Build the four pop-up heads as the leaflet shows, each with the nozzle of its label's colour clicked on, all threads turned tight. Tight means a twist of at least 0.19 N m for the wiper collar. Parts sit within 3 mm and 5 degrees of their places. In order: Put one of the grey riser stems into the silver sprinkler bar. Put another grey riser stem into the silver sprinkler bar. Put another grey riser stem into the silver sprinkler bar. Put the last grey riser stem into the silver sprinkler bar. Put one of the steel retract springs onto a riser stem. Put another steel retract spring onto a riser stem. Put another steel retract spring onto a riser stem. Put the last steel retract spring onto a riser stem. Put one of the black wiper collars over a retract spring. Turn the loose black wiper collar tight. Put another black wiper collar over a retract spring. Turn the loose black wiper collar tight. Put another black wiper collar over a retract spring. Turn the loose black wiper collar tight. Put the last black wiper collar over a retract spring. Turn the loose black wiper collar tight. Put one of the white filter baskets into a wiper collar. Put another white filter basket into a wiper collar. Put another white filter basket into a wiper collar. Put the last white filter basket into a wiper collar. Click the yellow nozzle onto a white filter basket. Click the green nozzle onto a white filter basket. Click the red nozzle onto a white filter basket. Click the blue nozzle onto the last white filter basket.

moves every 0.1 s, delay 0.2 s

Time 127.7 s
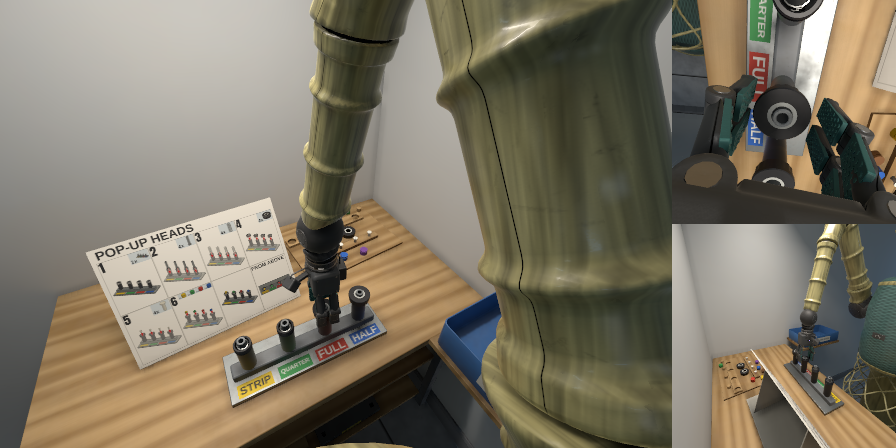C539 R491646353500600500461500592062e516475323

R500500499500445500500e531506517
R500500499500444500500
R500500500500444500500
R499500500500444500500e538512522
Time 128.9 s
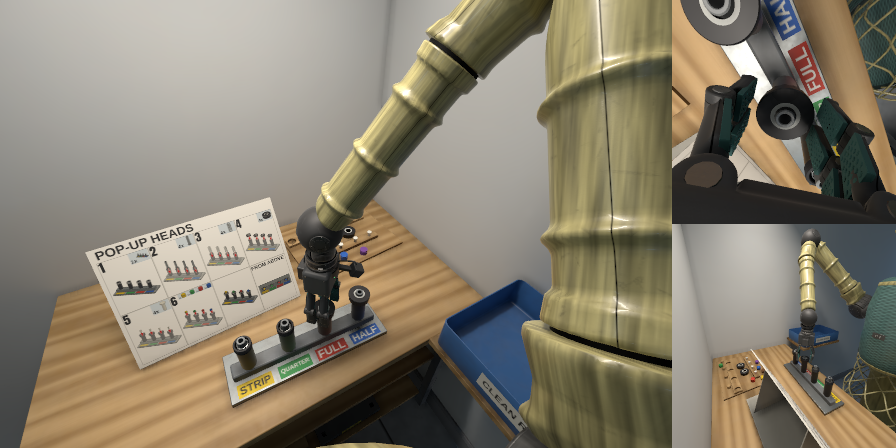C539 R491645353500600500480500402062e561490347

R499500499500446500500
R499500499500453501500e519518509
R500500499500462500478
R500500500500477500500
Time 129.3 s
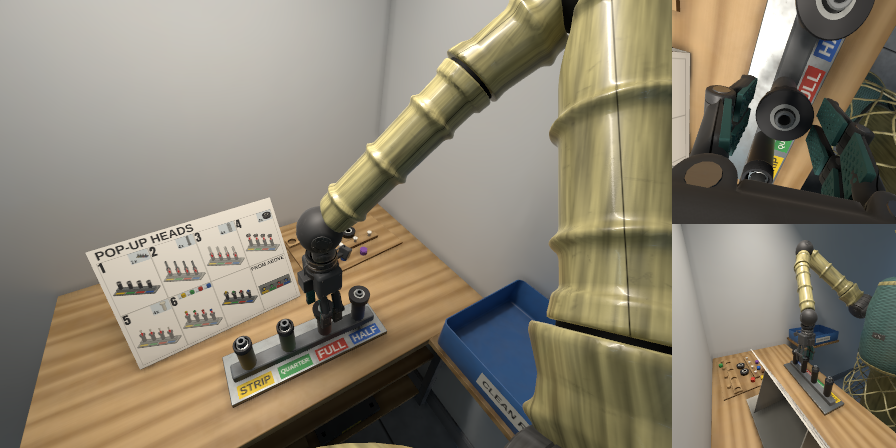C539 R491645353500600500559500419062e573500353

R499500500500491500500
hold
hold
R499500500500516500500e497498499
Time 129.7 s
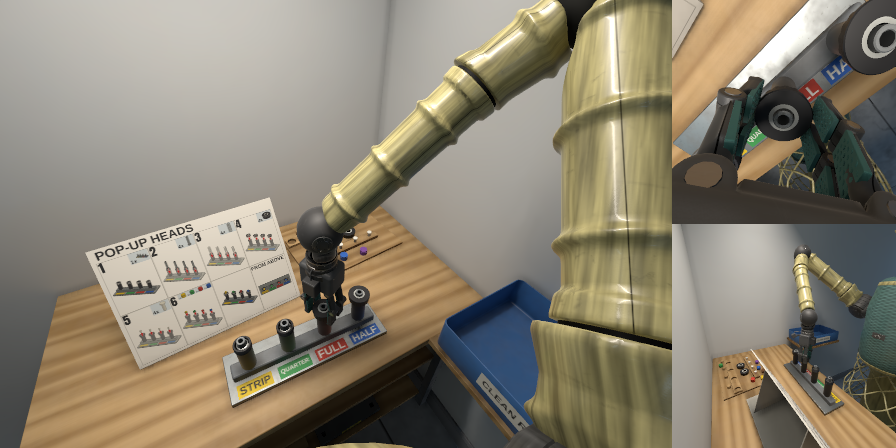C539 R491645353500600500584500446050e576503355

R499500500500538500500
R499500500500551500500
R499500500500555500500e478481489
R499500500500555500500
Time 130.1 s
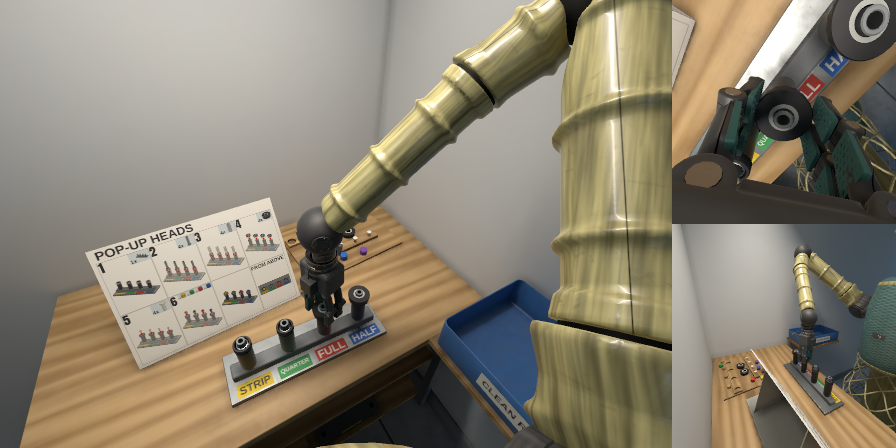C539 R491645353500600500568500426049e574501354

R499500500500554500500e473480487
R499500501500554499500
R499500501499554499500
R499500501500555500500e464479482
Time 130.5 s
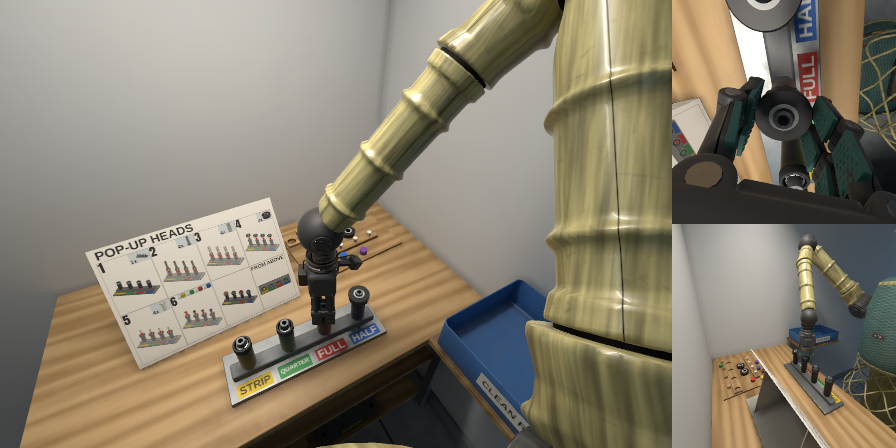C539 R491646353499600500493500400049e564493349

R499500501500555500500
R499500501500554500500
R499499501500554500500e461483478
R499499501500555500500
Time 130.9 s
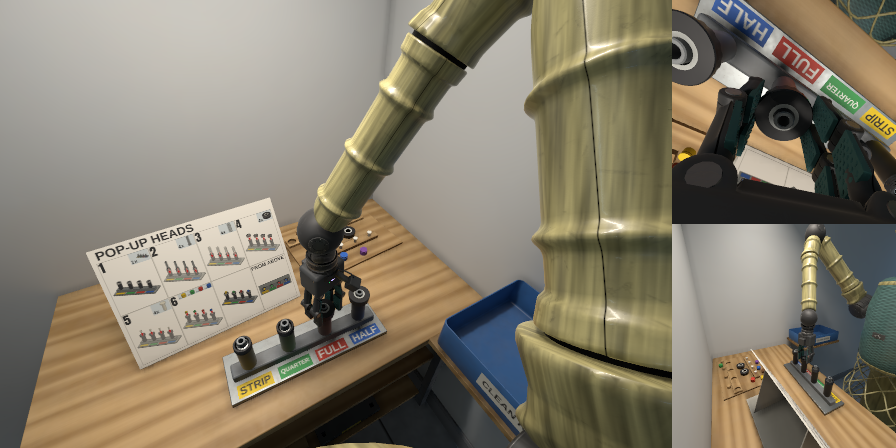C539 R491646353500600500429500429049e549484341

R499499501500554500500e463488479
R500499502501554499500e466491481
R500499502501554499500
R500499502500555499500
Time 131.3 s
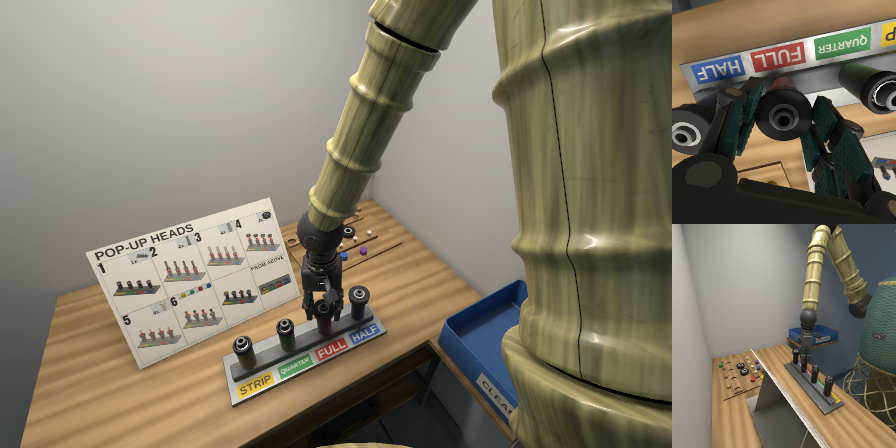C539 R491646352500600499400500503049e533478333

R500499502500555499500
R500499502501554499500
R500499502500554499500
R500499502500555499500e478498487
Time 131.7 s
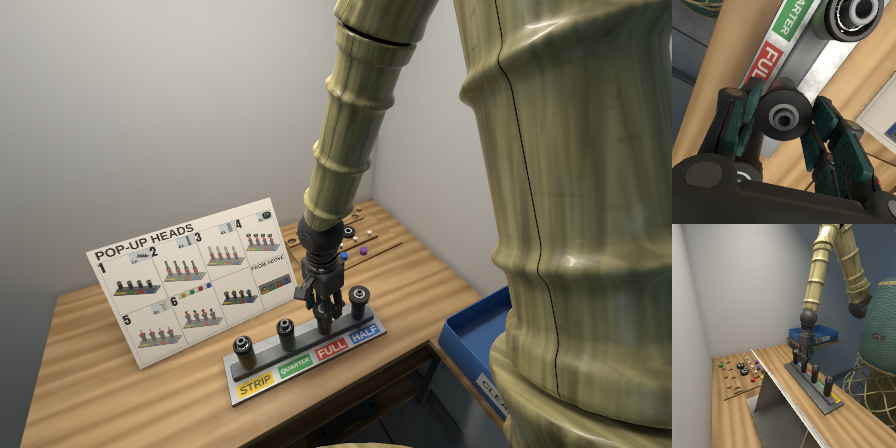C539 R491646352499600499441500581049e521475326

R500499502500554500500
R500498502500544500500
R500498502500531500500
R500498502500523500500
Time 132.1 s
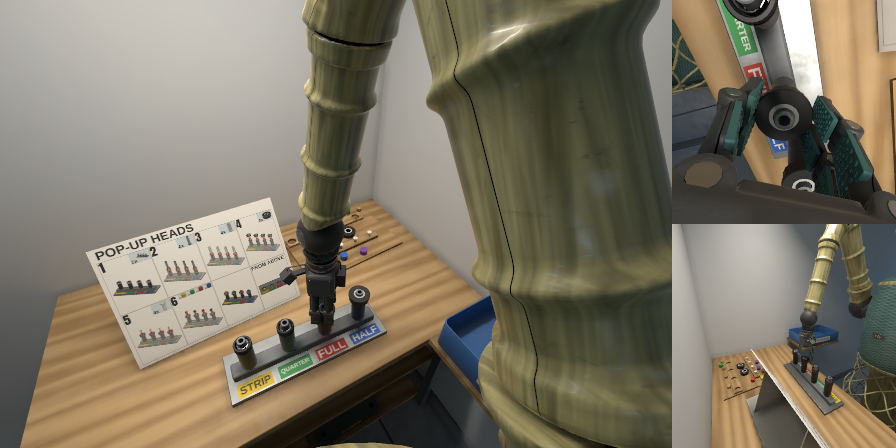C539 R491646352500600500518501598049e511475320

R500498502500520500500
R500498502500520500500
R500498502500520500500
R500498502501520500500
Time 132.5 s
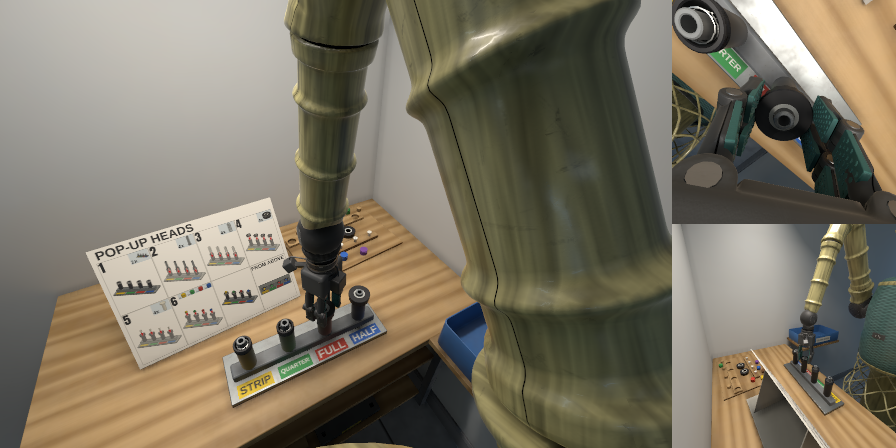C539 R491646352500600499554501584049e506475318

R500498502501520500500
R500498502500520500500e493500495
R500498502500520500500
R500498502501516500500
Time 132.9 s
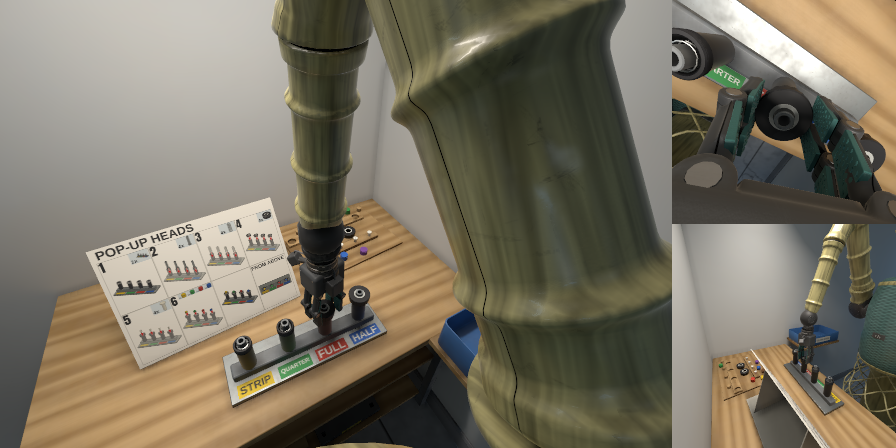C539 R491646352500600500576501565049e502475315

R500500500500496500500
hold
hold
hold
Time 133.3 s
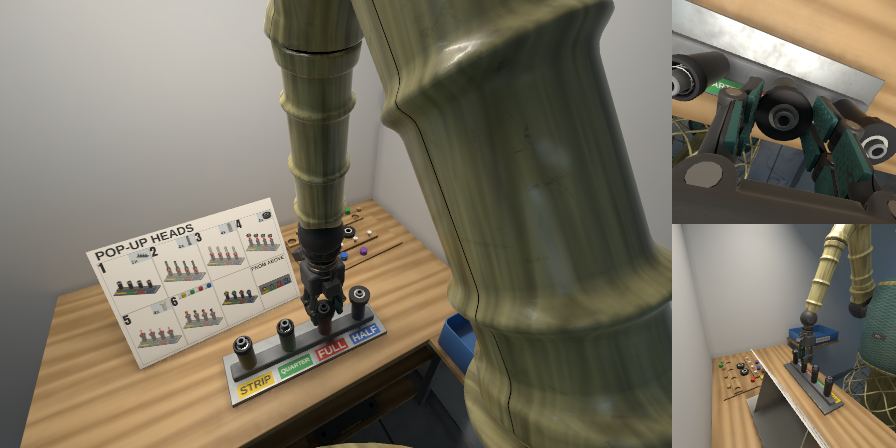C539 R491647352500600499585501553049e501476315

hold
R500500500500503500500
R500500500500507500515
R500500500500506500500
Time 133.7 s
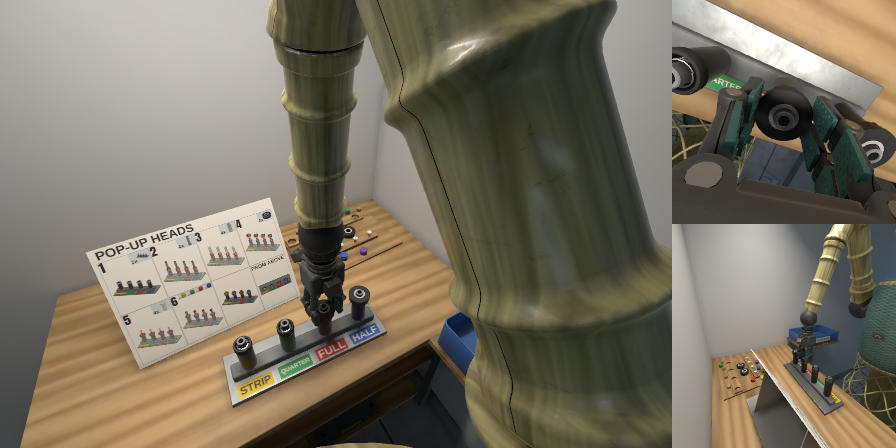C539 R491647352500600499583501555049e501475315

hold
R500500500500501500500
R500498500
R500487500500499500500
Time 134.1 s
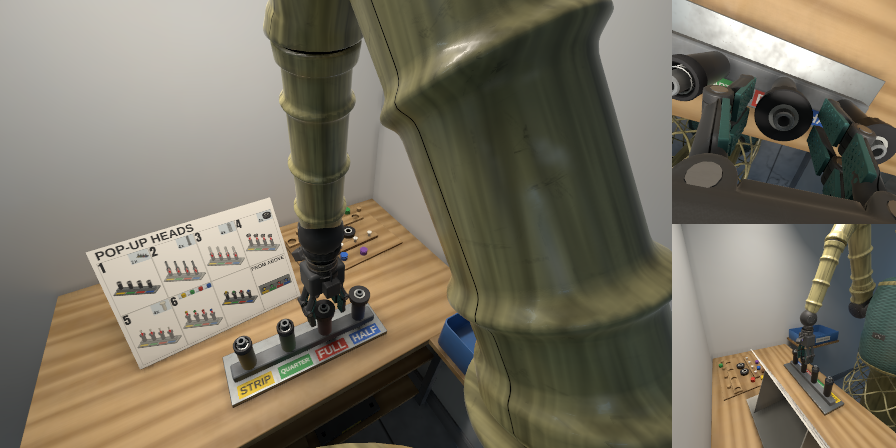C539 R491647352499600499587501550064e500476314

R500476503500496500500
R503469517500483500500e518485486
R507472536500468500495e530490503
R510490554499456500500e536503531
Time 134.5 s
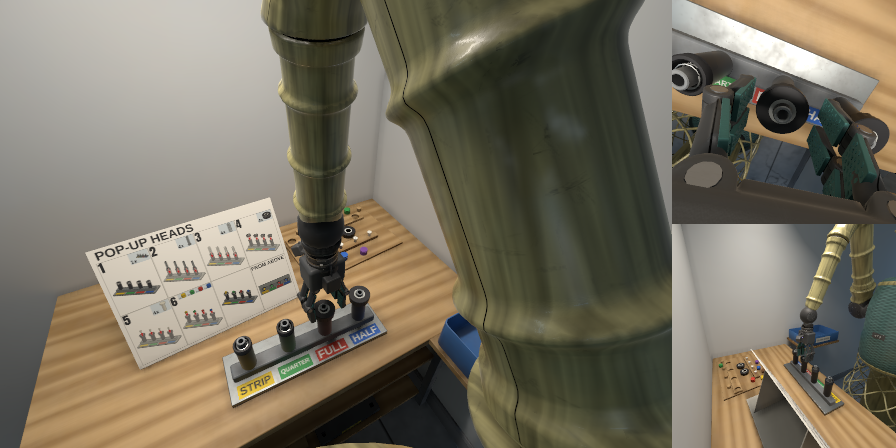C539 R491641353499600499586501552064e501472309

R512509563499449499500e538518553
R511517564500445499500
R510517561500444500500
R510515558501444500500
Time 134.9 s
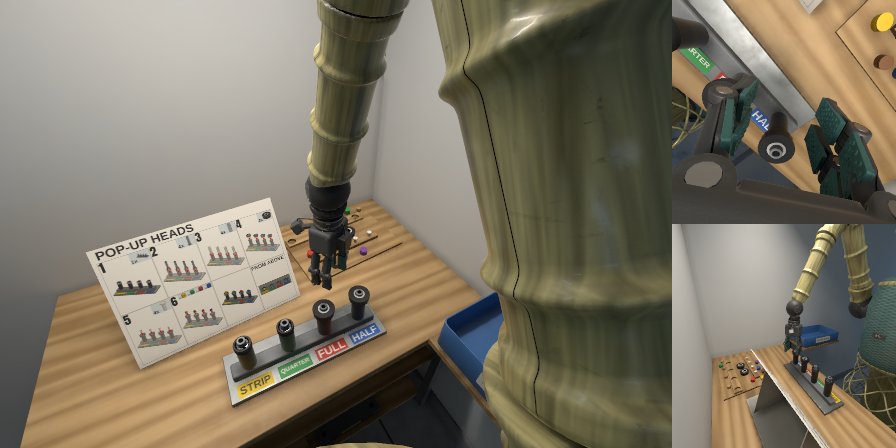C539 R495636373500600499541501591059e515473320

R510516557501443500500e549533548
R510516557501443500500
R510516557500444500500
R509516556500445500500
